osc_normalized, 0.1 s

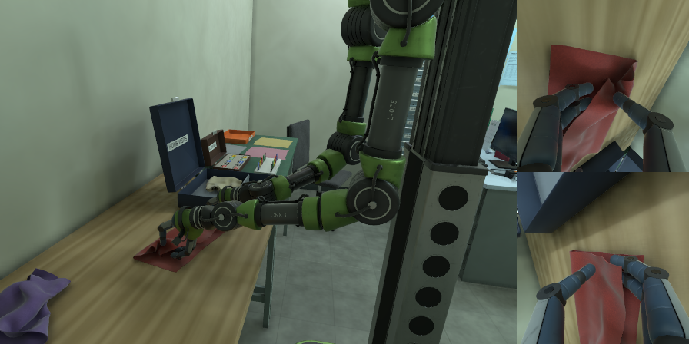R 513 -84 853, 51 -34 -79, -81 14 -57, 21, tips 0 -19 146, 12 19 147, -12 18 147. L 584 125 856, 56 -18 -81, 82 -2 57, 28, tips 0 23 145, 12 -22 146, -12 -21 146. Base. Camera 224 885 1356, 15 -94 -31, -98 -17 5

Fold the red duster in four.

[0.000, 0.000, 0.000, 0.000, 0.000, 0.000, 0.67, 0.000, 0.000, 0.000, 0.000, 0.000, 0.000, 0.000, 0.000, 0.000, 0.000, 0.000, 0.000, 0.000, 0.000, 0.000, 0.68, 0.000, 0.000, 0.000, 0.000, 0.000, 0.000, 0.000, 0.000, 0.000, 0.000, 0.000, 0.000]
